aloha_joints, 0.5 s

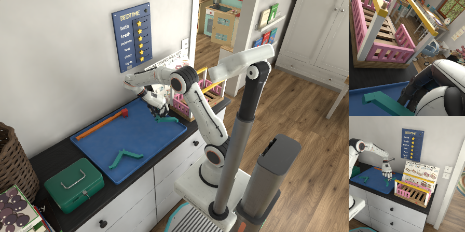R joints 1 35 87 -59 107 110, 579 -114 86, -1 -1 -100, -74 -68 2, 16, tips 21 48 176, 34 85 178, 9 86 177, -15 60 80, -31 59 72. Torso joints 571. Base. Camera -237 675 1086, 49 -57 -67, -75 -66 2
[0.012, 0.609, 1.515, -1.023, 1.864, 1.925, 0.12, 0.021, 0.048, 0.176, 0.034, 0.085, 0.178, 0.009, 0.086, 0.177, -0.015, 0.060, 0.080, -0.031, 0.059, 0.072, 0.571, 0.000, 0.000, 0.000]

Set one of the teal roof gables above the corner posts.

[0.015, 0.395, 1.713, -1.302, 1.972, 1.641, 0.01, 0.024, 0.078, 0.166, 0.032, 0.070, 0.172, 0.008, 0.072, 0.171, -0.015, 0.060, 0.079, -0.030, 0.059, 0.072, 0.571, 0.000, 0.000, 0.000]
